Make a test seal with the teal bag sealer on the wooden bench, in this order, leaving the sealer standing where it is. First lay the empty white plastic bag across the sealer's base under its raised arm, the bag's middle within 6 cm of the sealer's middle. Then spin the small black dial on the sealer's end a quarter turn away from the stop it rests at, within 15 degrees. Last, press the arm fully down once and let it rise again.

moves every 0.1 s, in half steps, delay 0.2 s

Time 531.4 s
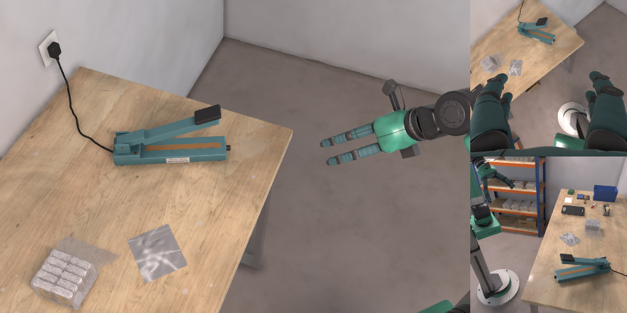C552 R565699417452579538581522555126t518426647i518574647m482574647r482426647e628670328

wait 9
R497502500502498499500t500501500i500499500m500499500r500501500
R480518498505486493500t500512500i500488500m500488500r500512500
R462536495509472485500
R448546493512464480500t500510499i500490499m500490499r500510499
R447548492515460480500t500506499i500490499m500490499r500510499
R447548492518458480500t500506500i500489500m500489500r500511500
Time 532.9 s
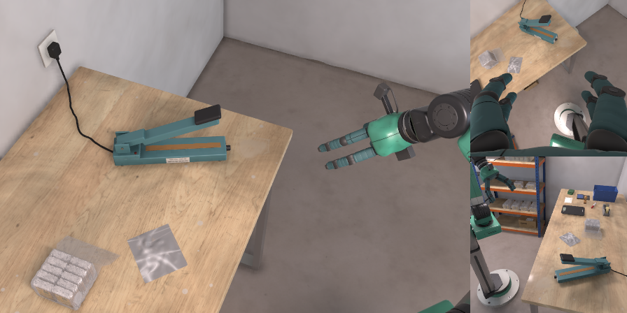C552 R562702416453580536576517562111t518436647i518564647m482564647r482436647e628669329

R448548493519456479500t500506500i500488500m500488500r500512500
R448548493522454477500t500506500i500488498m500488498r500512498
R447548492523452478500t500507500i500488494m500488494r500512494
R448548491525452480500t500508500i500487488m500487488r500513488
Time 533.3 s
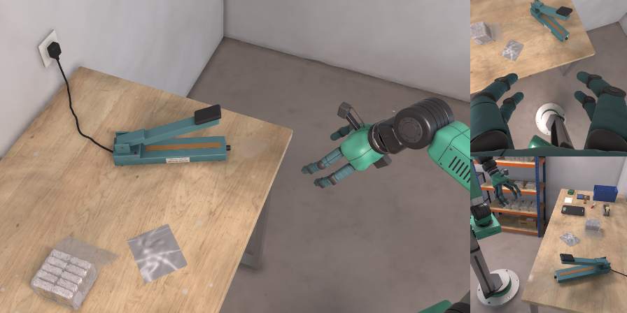C552 R551712415455583533557499582091t518444647i518551647m482551647r482449647e626669335

R447548492526450478500t500509499i500487486m500487486r500513486
R448546493528448477500t500509495i500489490m500489490r500511490
R447546492528448477500t500509491i500490495m500490495r500510495
R448546491529446479500t500510488i500491499m500491499r500509499
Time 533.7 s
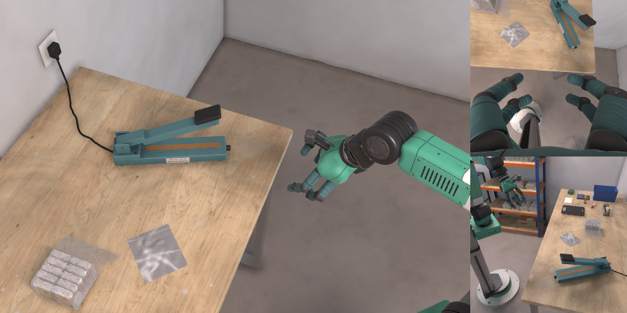C552 R541721413457584532526477594064t518454646i518534635m482534635r482466635e623669340

R448548491529446479500t500512489i500489500m500489500r500511500
R450548492531446477500t500510493i500495500m500495500r500505500
R450548492531444477500t500509497i500495500m500495500r500505500
R450548492532444479500t500507499
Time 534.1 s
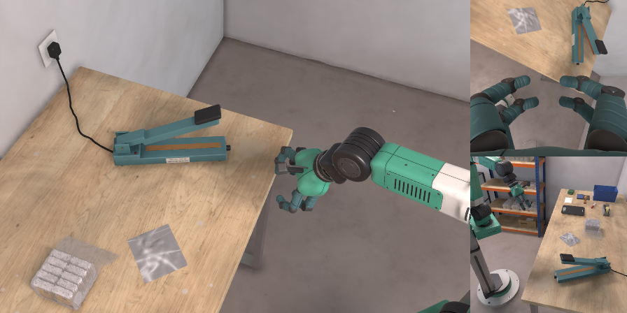C552 R531731411458585534487458590038t518468634i518522631m482522631r482478631e617669345

R448548491532442479500t500506500
R448546491532444479500t500505500
R450546492532444479500t500505500
R450546492532444479500t500501499i500497499m500497499r500503499
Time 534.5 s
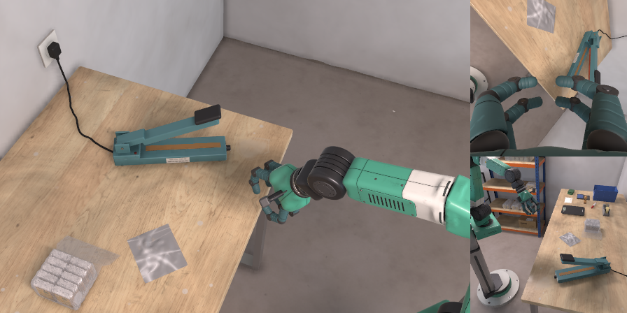C552 R521740410458583536449446566024t518478631i518518631m482518631r482482631e609670349

R450544492532444482500t500502498i500494497m500494497r500506497
R450544492532444482500t500501500i500501500m500501500r500499500
R452544492530444483500i500502501m500502501r500498501
R452542492530444483500t500501501
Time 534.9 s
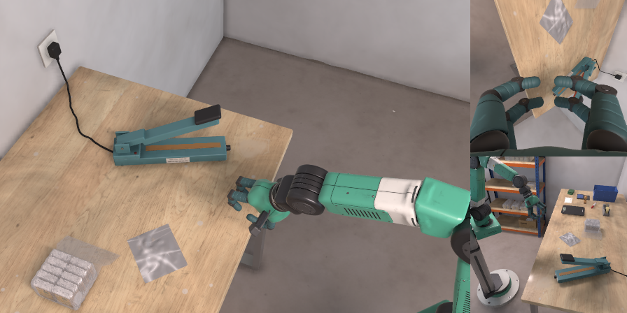C552 R510749408456582537422445529017t518481630i518515630m482515630r482485630e601671352

R452540492531446485500
R454540491531448485500
R454540491530450486500
R454538494528450487500
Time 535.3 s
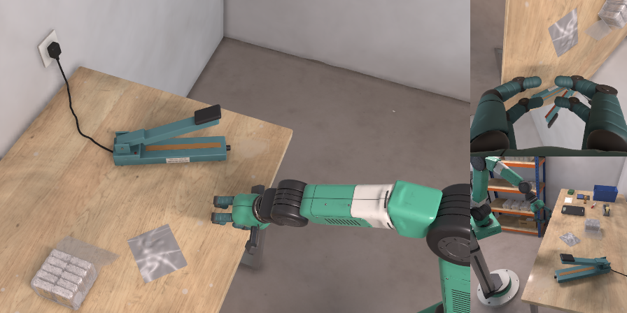C552 R501757407451579537413453486017t518483631i518517631m482517631r482483631e593674355

R454536494528452487500
R457536494528454490500
R455534493528456490500
R457532494525458493500
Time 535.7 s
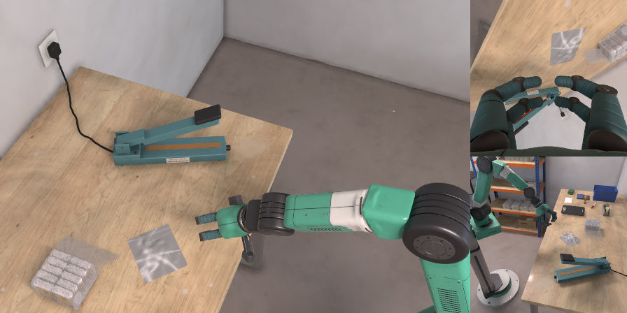C552 R492765406447577535420468449017t518483631i518517631m482517631r482483631e584677357

R457532494525460493500
R457532494523462494500
R455530493523464494500
R455530493520466496500
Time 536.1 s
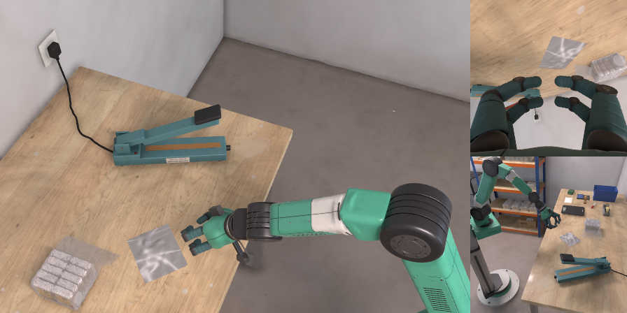C552 R483771404442574532437484424017t518483631i518517631m482517631r482483631e577681360

R457532494517470496500
R457530494512480498500
R459526495504488499500
R472516497
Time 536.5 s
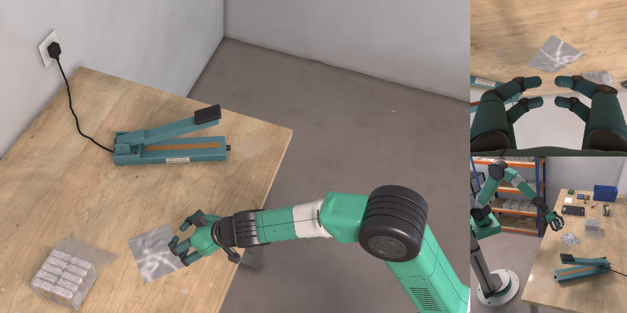C552 R474778403437572529457498410017t518483631i518517631m482517631r482483631e569687362

hold
hold
hold
hold
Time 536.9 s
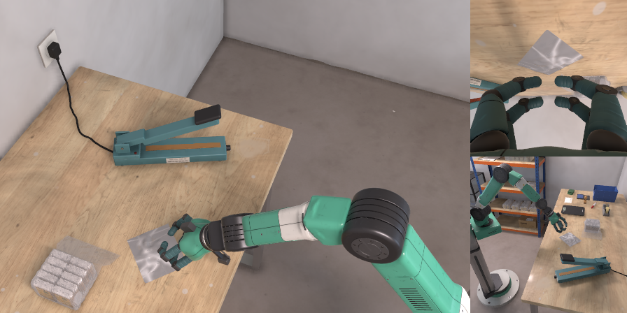C552 R468781402436572527461500408017t518483631i518517631m482517631r482483631e564690363

R500524500497500500500
R497546500494498499500
R496558501
R496548501
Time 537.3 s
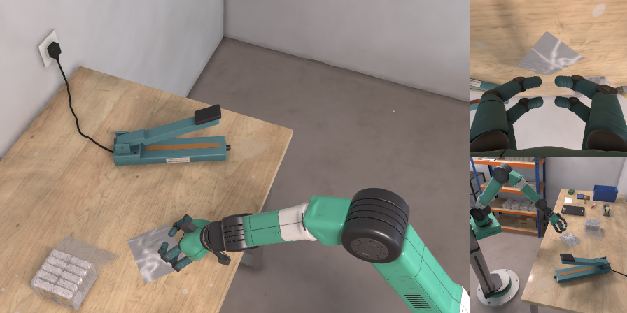C552 R468784402436572526461499408017t518483631i518517631m482517631r482483631e564691364

R498542501
R500542500505502503500
R498542501507504502500
R500538500
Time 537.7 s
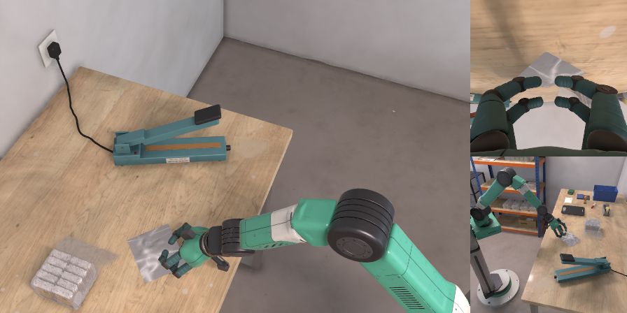C552 R467793402436573523463497407017t518483631i518517631m482517631r482483631e559695366

R501532502
R501516502502500499500
R502508499
hold
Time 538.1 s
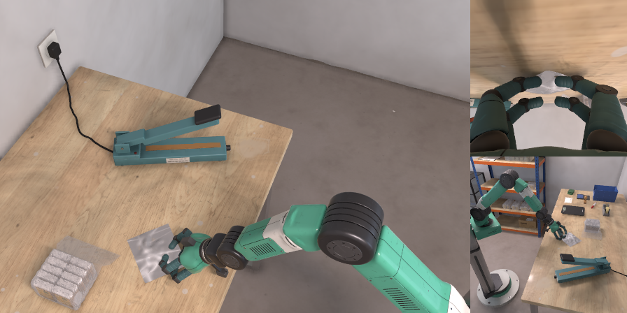C552 R467799402436572527461499408017t518483630i518517630m482517631r482483631e556699367

Rt500505501i500496501m500495500r500505500
hold
Ri500495501m500495500r500505500
Rt500504500i500495500m500495500r500505500
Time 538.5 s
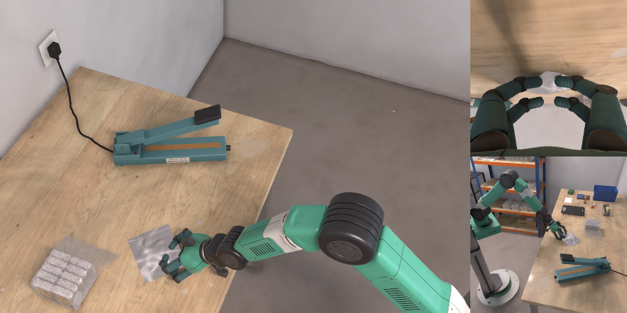C552 R467799402436572527461500408014t518485630i518516630m482515631r482485631e556699367

Ri500495500m500495500r500505500
Rt500503500i500495500m500495500r500505500
Rt500504500i500495500m500495500r500505500
Rt500504500i500500499m500495500r500505500
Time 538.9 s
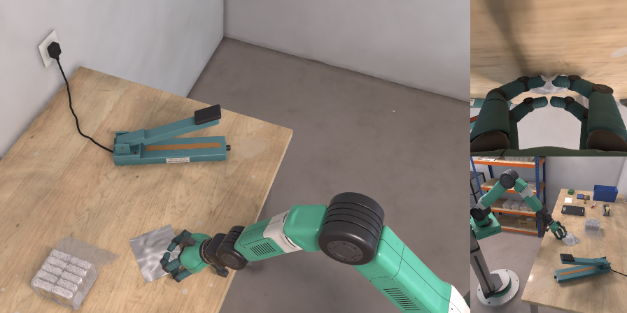C552 R467799402436572527461500408007t518489631i518512631m482509631r482491631e556699367

Rt500505500i500501500m500494500r500506500
Rt500499500m500494499r500506499
Rt500503498i500492497m500492495r500508495
Rt500509494i500483491m500483487r500517487
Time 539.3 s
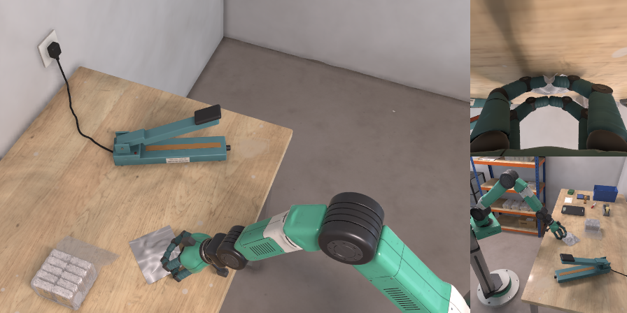C552 R467799403436572527461500408004t518492631i518512630m482506633r482494633e556699367

Rt500515490i500477485m500476479r500524479
Ri500479485m500475479r500525479
Rt500513491i500479486
hold
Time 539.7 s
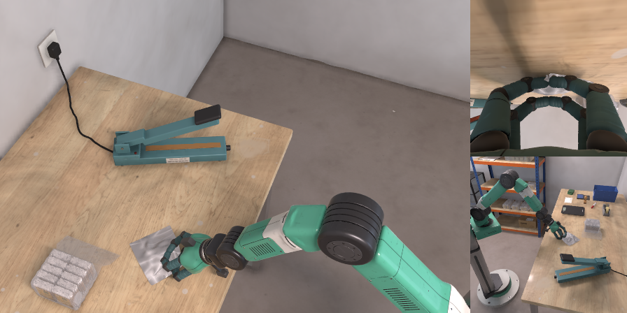C552 R467799402436572527461500408000t518494629i518508629m482505632r482495632e556699367

hold
R500494500
R500478500
R503448500502500506500t500514490
R507422496503500510500t500511493i500483489m500479484r500521484
R509408495506500513500t501507496i500489494m500484490r500516490
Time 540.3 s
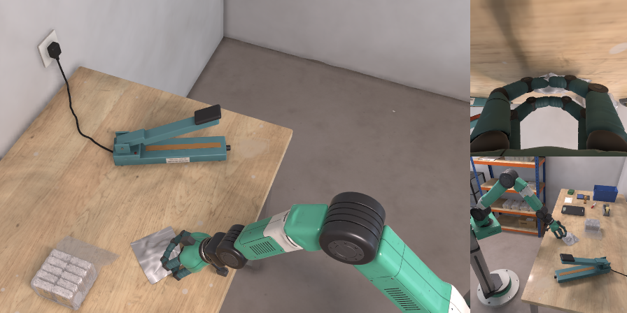C552 R467797402436572527461500408000t518494629i518507629m482505632r482495632e556698366

R510406497507500515500t501506497i500490495m500486491r500514491
R515412511507502515500
R523422531507506515500
R531450557505510512500
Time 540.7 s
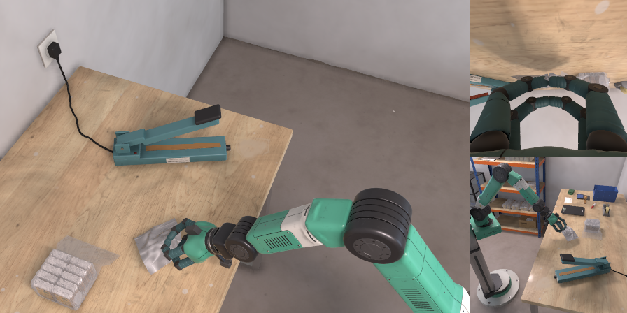C552 R469779402430565530461500408000t519494630i518507630m482505632r482495632e565690363

R539474579504514507500
R541494591504516505500
R542500595504518505500
R543502594504518505500
